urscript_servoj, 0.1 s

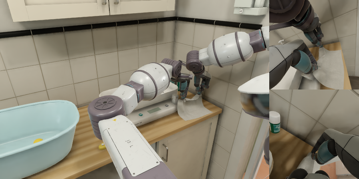R joints -12 135 30 98 86 -84 129, 763 -479 104, 3 0 -100, 2 -100 0, 0, tips 20 50 151, 26 66 153, 9 56 78. L joints 124 1 -84 72 85 -52 10, 777 -362 108, -1 -13 -99, -45 89 -11, 0, tips 21 -46 154, 25 -63 155, 9 -56 79. Torso joints 323. Camera 82 358 625, 78 -44 -44, -50 -86 -3
servoj([-0.2034, 2.3564, 0.5278, 1.7026, 1.5067, -1.4669, 2.2441]) # right
rq_move(255) # right
set_thumb([0.020, 0.050, 0.151]) # right
set_index([0.026, 0.066, 0.153]) # right
set_middle([0.009, 0.056, 0.078]) # right
servoj([2.1560, 0.0156, -1.4736, 1.2597, 1.4758, -0.9057, 0.1799]) # left
rq_move(255) # left
set_thumb([0.021, -0.046, 0.154]) # left
set_index([0.025, -0.063, 0.155]) # left
set_middle([0.009, -0.056, 0.079]) # left
set_torso([0.323])

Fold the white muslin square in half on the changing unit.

servoj([-0.2181, 2.3576, 0.5230, 1.7155, 1.5117, -1.4713, 2.2931]) # right
set_thumb([0.024, 0.066, 0.144]) # right
set_index([0.028, 0.051, 0.147]) # right
servoj([2.1437, 0.0184, -1.4861, 1.2617, 1.4964, -0.8965, 0.1341]) # left
set_thumb([0.024, -0.072, 0.144]) # left
set_index([0.030, -0.039, 0.144]) # left
